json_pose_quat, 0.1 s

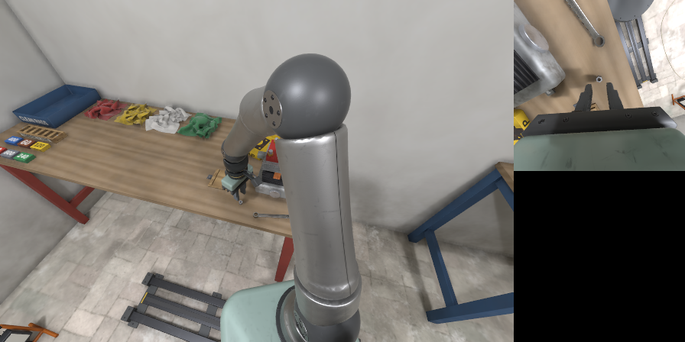R 446 126 65, 0 0 -100, -69 72 0, 27. Head -10 48. Camera 10 137 680, 65 -11 -75, -17 -99 0
{"arm": {"position": [0.446, 0.126, 0.065], "rotation": [0.003, 0.371, -0.929, 0.000], "gripper": 0.027}, "head": [-0.171, 0.844]}

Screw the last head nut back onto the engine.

{"arm": {"position": [0.446, 0.126, 0.036], "rotation": [0.002, 0.433, -0.901, 0.000]}, "head": [-0.173, 0.844]}
